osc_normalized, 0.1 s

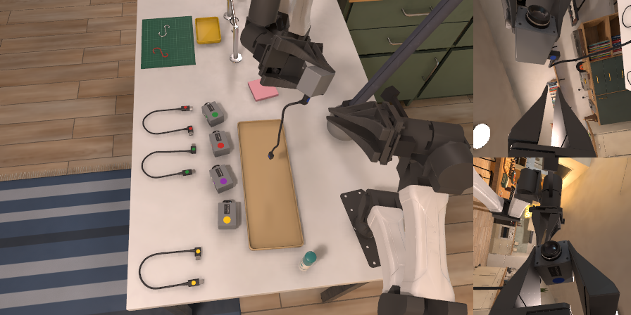R 180 89 348, -31 93 20, -41 -32 86, 45. L 192 172 352, 93 -37 1, 18 42 -89, 14. Camera 453 489 859, -12 -47 -87, -97 24 1

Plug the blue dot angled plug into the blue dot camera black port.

[0.031, 0.030, -0.089, -0.080, -0.053, -0.040, 0.09, 0.024, 0.047, 0.022, -0.047, 0.000, 0.018, 0.64]
